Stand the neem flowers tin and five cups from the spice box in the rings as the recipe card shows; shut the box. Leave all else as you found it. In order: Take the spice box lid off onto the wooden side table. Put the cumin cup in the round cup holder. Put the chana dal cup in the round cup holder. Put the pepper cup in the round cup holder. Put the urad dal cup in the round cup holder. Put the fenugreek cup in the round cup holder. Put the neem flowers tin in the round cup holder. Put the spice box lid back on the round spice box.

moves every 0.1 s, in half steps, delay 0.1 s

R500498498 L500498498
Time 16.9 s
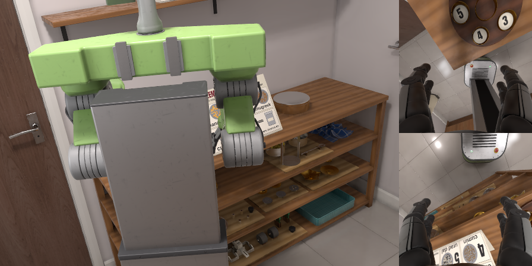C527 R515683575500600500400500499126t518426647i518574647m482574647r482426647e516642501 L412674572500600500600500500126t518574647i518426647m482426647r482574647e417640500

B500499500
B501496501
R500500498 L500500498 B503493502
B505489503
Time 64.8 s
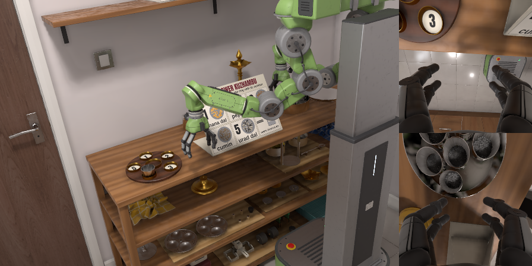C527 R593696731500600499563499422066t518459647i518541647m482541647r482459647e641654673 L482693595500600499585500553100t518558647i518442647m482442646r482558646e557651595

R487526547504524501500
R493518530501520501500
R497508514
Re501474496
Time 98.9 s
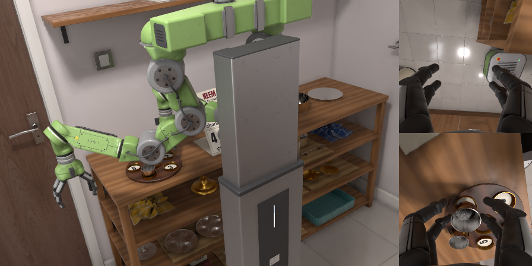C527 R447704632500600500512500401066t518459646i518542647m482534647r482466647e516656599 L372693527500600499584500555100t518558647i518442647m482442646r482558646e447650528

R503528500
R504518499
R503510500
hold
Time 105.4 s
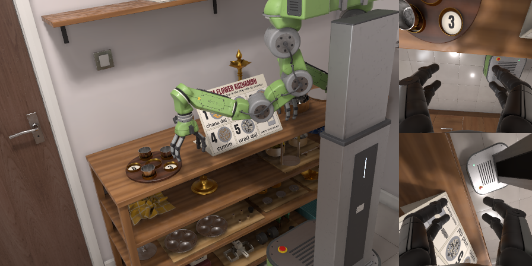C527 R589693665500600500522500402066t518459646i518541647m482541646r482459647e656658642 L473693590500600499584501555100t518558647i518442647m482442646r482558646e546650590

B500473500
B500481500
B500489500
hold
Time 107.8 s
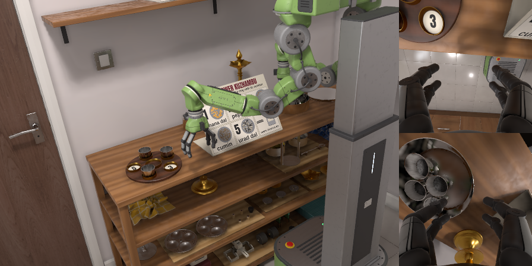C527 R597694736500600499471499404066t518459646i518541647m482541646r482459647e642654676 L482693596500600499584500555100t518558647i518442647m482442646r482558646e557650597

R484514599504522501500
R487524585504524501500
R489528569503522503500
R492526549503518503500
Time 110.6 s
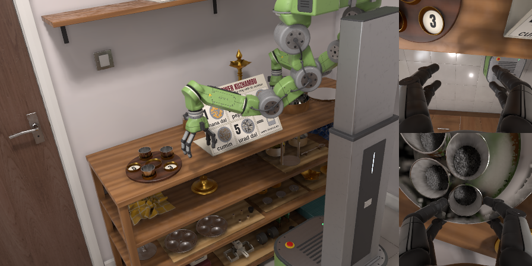C527 R594713762500600500448500414066t518459646i518541647m482542646r482459647e634650696 L482693596500600499584500555100t518558647i518442647m482442646r482558646e557650597

Rt500509500i500487499
hold
hold
Rt500505500i500491500
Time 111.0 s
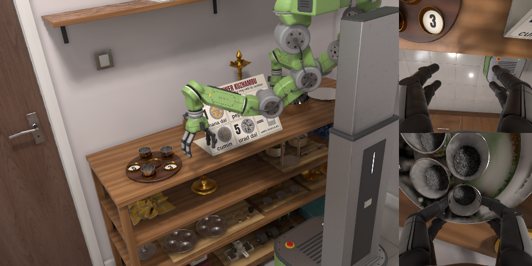C527 R594713762500600500448500414053t518464647i518533647m482542646r482459647e634650696 L482693596500600499584500555100t518558647i518442647m482442646r482558646e557650597

Rt500507500i500489500
Rt500509499i500488499
Rt500512498i500486497
Rt500513497i500485497
Rt500515497
hold
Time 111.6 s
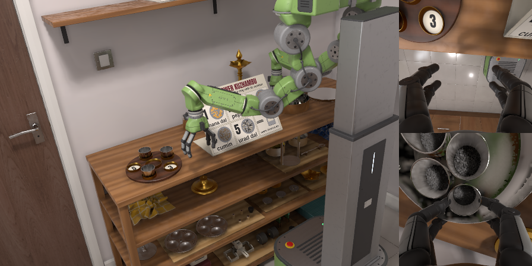C527 R594713762500600500448500414051t518466647i518533648m482542646r482459647e634650696 L482693596500600499584500555100t518558647i518442647m482442646r482558646e557650597

hold
R501484499
R501464499
R503444500
R503434497500498500500
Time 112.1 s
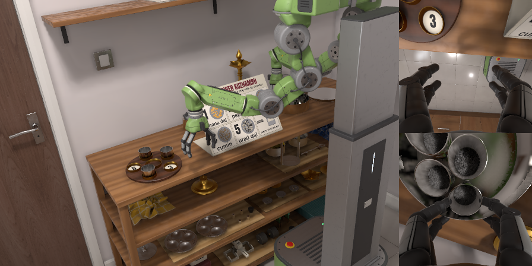C527 R594710762500600500448500414051t518467647i518534648m482542646r482459647e634649696 L482693596500600499584500555100t518558647i518442647m482442646r482558646e557650597

R503428489500492500500
R506432475500484500500
R509454452499474499500
R514480431499466499500
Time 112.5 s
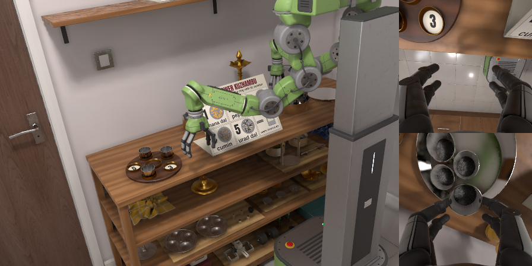C527 R594695760499600501454501411051t518467647i518534648m482542646r482459647e635648695 L482693596500600499584500555100t518558647i518442647m482442646r482558646e557650597

R516496421499462499500
R516500418497462500500
R514500420497464500500
R514500420499464499500
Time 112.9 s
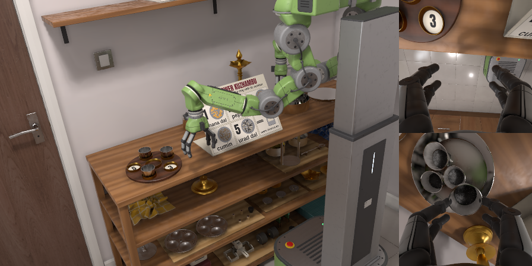C527 R597693744499600501478501402051t518467647i518534648m482542646r482459647e639653683 L482693596500600499584500555100t518558647i518442647m482442646r482558646e557650597

R516502421499462499500
R516502418499462499500
R516500418497464500500
R516500418497464500500
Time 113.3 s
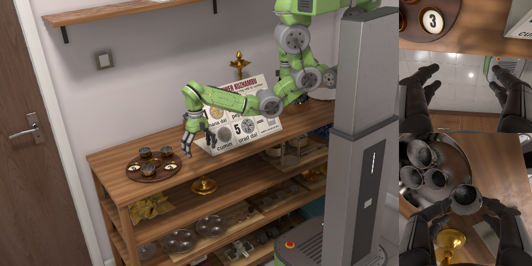C527 R600693727500600501505501400051t518467647i518534648m482542646r482459647e646655670 L482693596500600499584500555100t518558647i518442647m482442646r482558646e557650597

R517502420499462499500
R516502421499462499500
R514502420499464499500
R514500420497464500500
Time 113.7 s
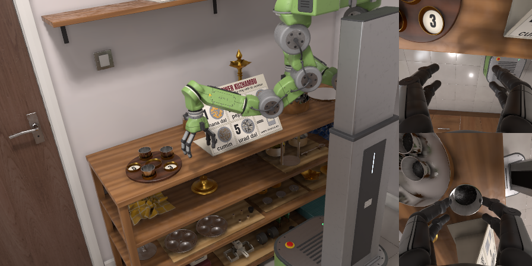C527 R603693710500600501532501405051t518467647i518534648m482542646r482459647e654655658 L482693596500600499584500555100t518558647i518442647m482442646r482558646e557650597

R516500421497464500500
R514500420497464500500
R506500419500462500500
R496502421500462500500
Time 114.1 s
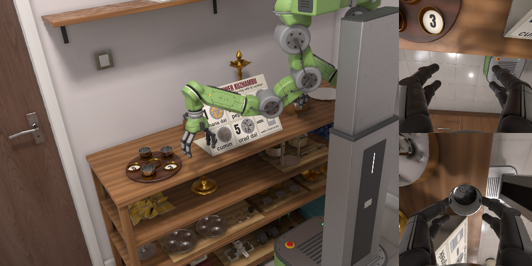C527 R605693693500600500556500417051t518467647i518534648m482541646r482459647e664655649 L482693596500600499584500555100t518558647i518442647m482442646r482558646e557650597

R482502423497464500500
R472500427497464500500
R464500434497464500500
R466500441499466501500
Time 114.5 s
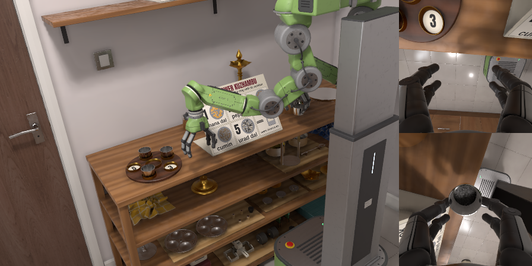C527 R602693676500600501577500436051t518467647i518534648m482541646r482459647e669654648 L482693595500600499584500555100t518558647i518442647m482442646r482558646e557650597

R471500453499470501500
R481500466499478501500
R490498481499488501500
Re500478500
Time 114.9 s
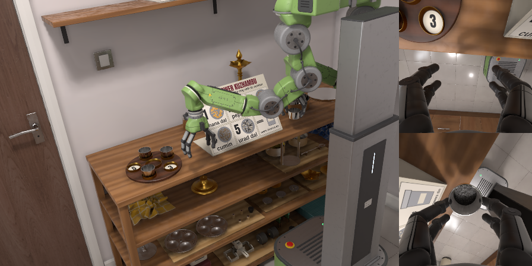C527 R595693666500600500589500454051t518467647i518534648m482541646r482459647e667654650 L482693596500600499584500555100t518558647i518442647m482442646r482558646e557650597

Re501478499
Re501482499
Re501484499
Re501484499
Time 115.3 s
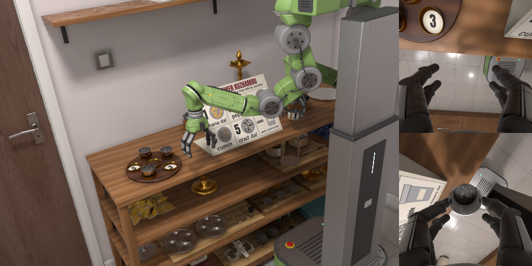C527 R595693665500600500590500456051t518467647i518534648m482541646r482459647e667654650 L482693596500600499584500555100t518558647i518442647m482442646r482558646e557650597

Re500484500
Re500484500
B500501500
B500506500
B500512500
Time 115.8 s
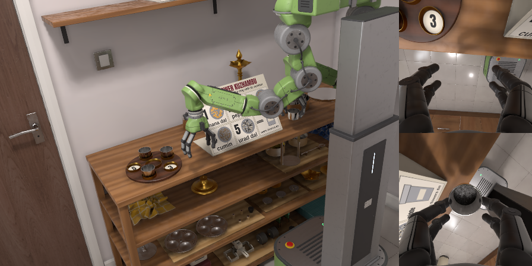C527 R595693665500600500590500456051t518467647i518534648m482541646r482459647e667654650 L482693595500600499584501555100t518558647i518442647m482442646r482558646e557650597

B500519499
B500525499
B500531499
B501537500
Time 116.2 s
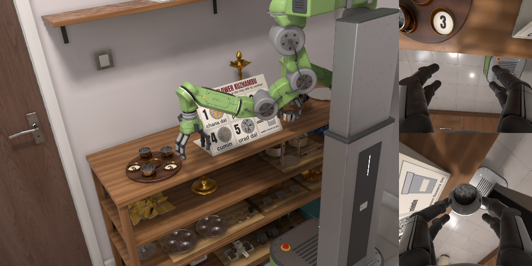C527 R587693660499600500590500456051t518467647i518534648m482541646r482459647e660654646 L475693591500600499584501555100t518558647i518442647m482442646r482558646e550650594

B501542499
B500546499
B500550499
B500554499
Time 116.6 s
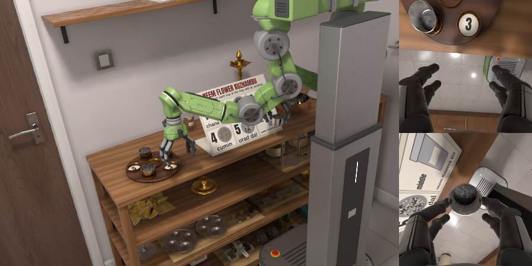C527 R571693651500600500590500455051t518467647i518534648m482541646r482459647e645654636 L459693582500600499584501555100t518558647i518442647m482442646r482558646e535650584

B500558499
B500560499
B501562499
B501563499
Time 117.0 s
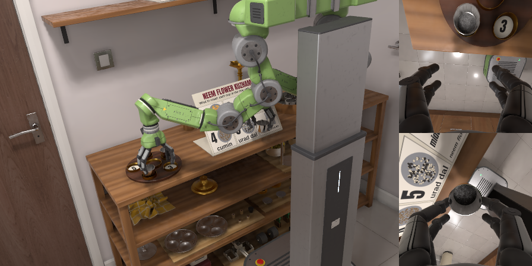C527 R550693637500600500589500455051t518467647i518534648m482542646r482459647e625654623 L437693568500600499584500554100t518558647i518442647m482442646r482558646e514650571

B501563498
B500563498
B500562499
B500561499
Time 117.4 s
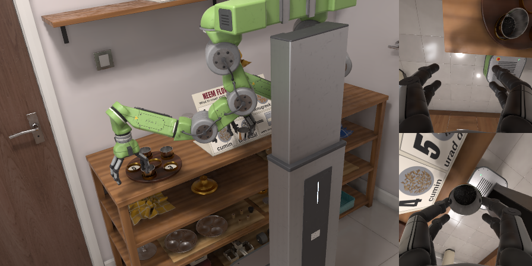C527 R527693623500600500589500455051t518467647i518534648m482541646r482459647e601654609 L413693555500600499584500554100t518558647i518442647m482442646r482558646e491650558

B501559499
B501556499
B501553499
B500548499
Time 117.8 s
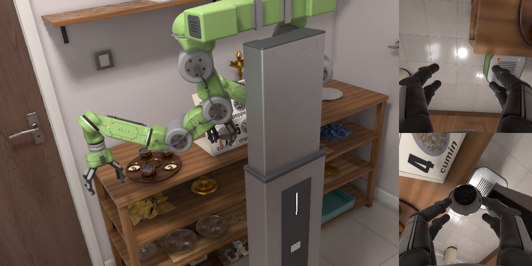C527 R505693610500600500589500455051t518467647i518534648m482541646r482459647e580654595 L392693542500600500584500554100t518558647i518442647m482442646r482558646e469650544

B500544499
B500539499
B500534499
B500528499
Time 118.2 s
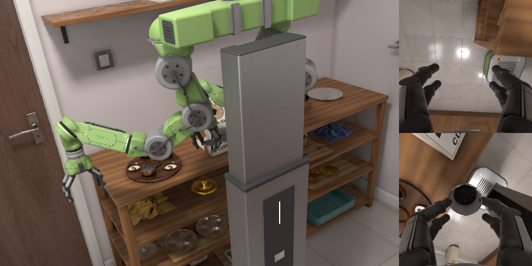C527 R490693600500600500589500454051t518467647i518534648m482541646r482459647e563654585 L376693533500600500585500553100t518558647i518442647m482442646r482558646e453650535

B500522499
B500516500
B500509500
hold
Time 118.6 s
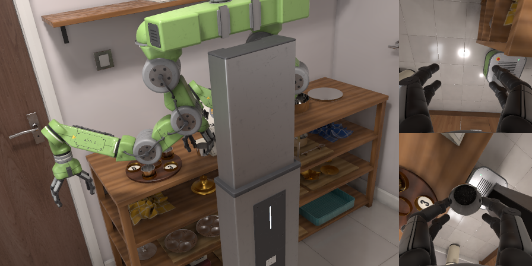C527 R482693596500600500589500454051t518467647i518534648m482541646r482459647e555654580 L368693529500600500585500553100t518558647i518442647m482442646r482558646e444650530

hold
hold
hold
hold
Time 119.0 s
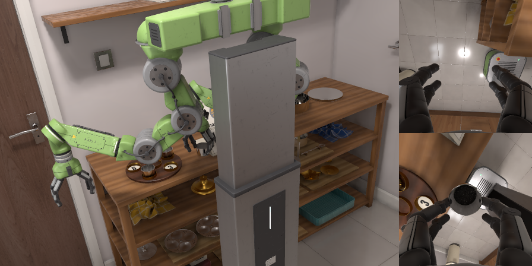C527 R483693596500600500589500454051t518467647i518534648m482541646r482459647e554654579 L369693529500600499585501553100t518558647i518442647m482442646r482558646e443650529

R477498500500494500500
R455500503500488500500e459492510
R431500507500484500500
R414498510500480500500
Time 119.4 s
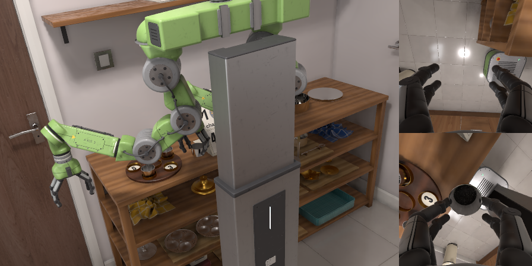C527 R476693596500600500591500459051t518467647i518534648m482542646r482459647e550653580 L369693529500600500585500553100t518558647i518442647m482442646r482558646e443650529

R402498510501476501500
R397496510500476503500
R395496509500476503500
R394496510500476503500
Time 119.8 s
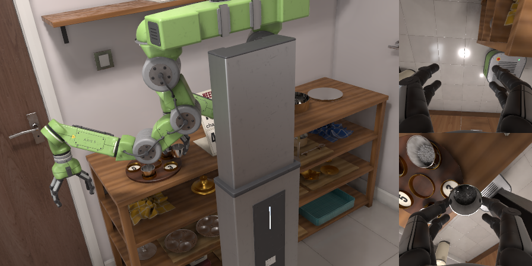C527 R454693599501600500597499475051t518467647i518534648m482542646r482459647e530651584 L368693529500600499585501553100t518558647i518442647m482442646r482558646e443650529

R395498509500476503500
R395498509500476503500
R395498509501476504500
R398502509501476504500
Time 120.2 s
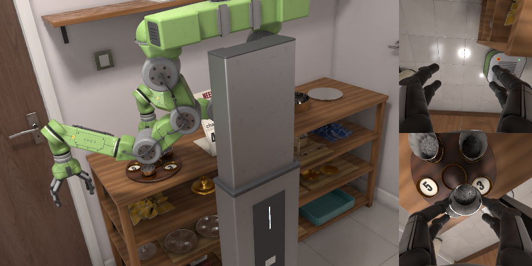C527 R431693601502600500600498493051t518467647i518534648m482542646r482459647e507645588 L368693529500600499585501553100t518558647i518442647m482442646r482558646e444650529

R407506509501476504500
R422508507499478504500
R443508506499482504500
R463506506501486504500
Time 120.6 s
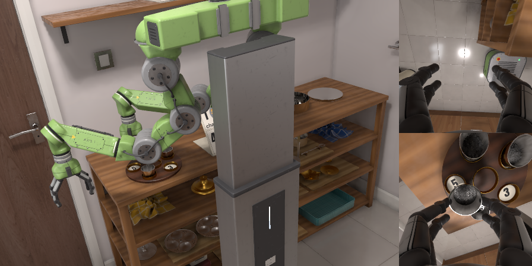C527 R412695602502600500599498510051t518467647i518534648m482542646r482459647e489635590 L368693529500600499585501553100t518558647i518442647m482442646r482558646e444650529

R484502501501492504500
hold
R503498500
hold
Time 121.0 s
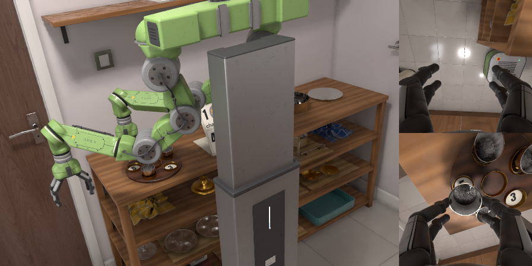C527 R408696603501600500599499515051t518467647i518534648m482542646r482459647e484632591 L369693529500600499585500553100t518558647i518442647m482442646r482558646e444650529

hold
hold
R499514501
R494530506
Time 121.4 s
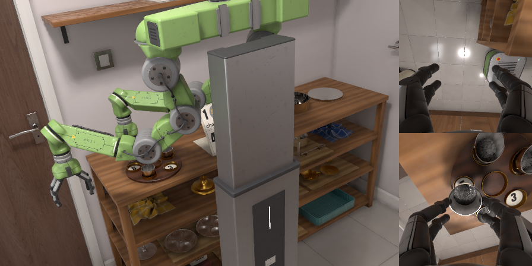C527 R408696603500600500599500515051t518467647i518534648m482542646r482459647e484632591 L368693529500600499585500553100t518558647i518442647m482442646r482558646e444649529

R496540507
R499542504
R501540501
R503532500
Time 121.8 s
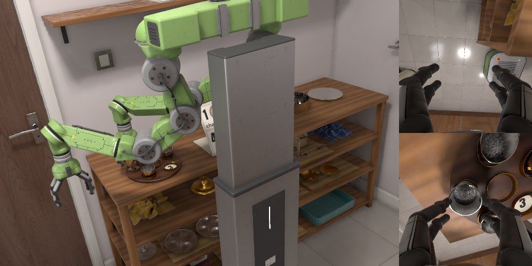C527 R406706604501600500599499515051t518467647i518534648m482542646r482459647e482632592 L368693529500600499585500553100t518558647i518442647m482442646r482558646e444650529

R504522499
R504514499
hold
R503500500
